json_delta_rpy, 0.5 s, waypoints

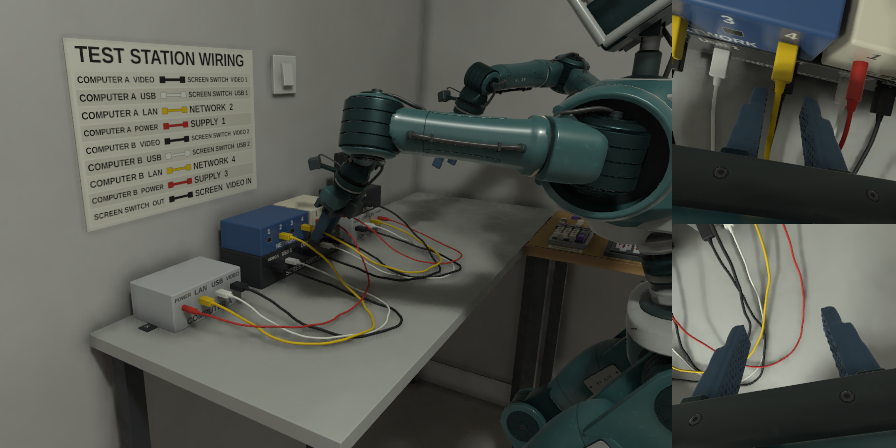R 432 -206 222, 37 -6 -93, -16 -99 0, 61. L 584 107 91, 49 1 -87, 1 -100 0, 29. Base. Camera -21 1003 420, 52 -81 -27, -84 -54 1

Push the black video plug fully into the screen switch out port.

{"right": {"position": {"x": 0.0, "y": -0.1, "z": 0.0}}, "left": {"position": {"x": -69.8, "y": -1.1, "z": 82.1}, "rotation": {"roll": -0.2, "pitch": 4.4, "yaw": 5.0}, "grip": 0.55}, "base": {"forward": 0.2, "left": 0.0, "turn_left": 0.0}}
